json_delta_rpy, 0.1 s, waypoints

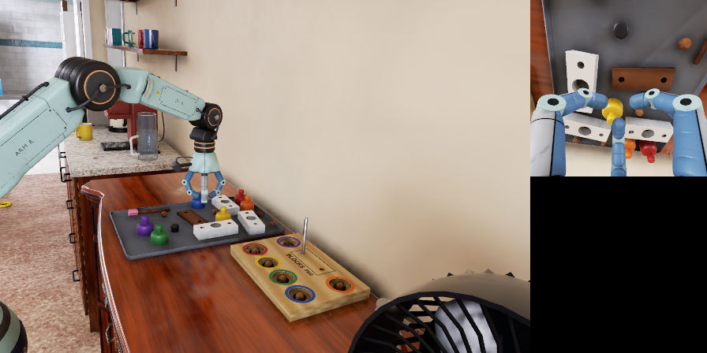R 512 346 1046, 0 -1 -100, 13 99 -1, 32, tips 0 -24 133, 21 12 133, -21 12 133. Base. Camera 342 -771 1480, 29 91 -30, 96 -28 6

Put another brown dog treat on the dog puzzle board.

{"arm": {"position": {"x": -27.0, "y": 17.1, "z": -2.9}, "rotation": {"roll": -0.1, "pitch": 0.5, "yaw": 5.5}, "thumb": {"thumb_x": 0.0, "thumb_y": -0.1, "thumb_z": -0.1}, "index": {"index_x": 0.1, "index_y": 0.1, "index_z": -0.1}, "middle": {"middle_x": 0.8, "middle_y": -0.4, "middle_z": 0.0}}, "base": {"forward": 0.6, "left": -0.5, "turn_left": 0.0}}
